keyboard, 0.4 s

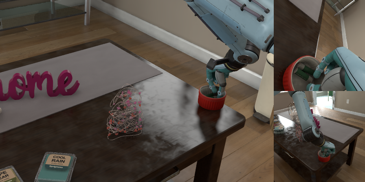R 301 646 1111, 11 99 5, -44 0 90, 12, tips 20 16 125, 20 43 117, 6 43 74, -10 40 66, -21 39 60. Camera 684, 3 51 86, 100 -6 0

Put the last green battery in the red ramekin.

> a1 r11 x1 thumb 0 -1 -1
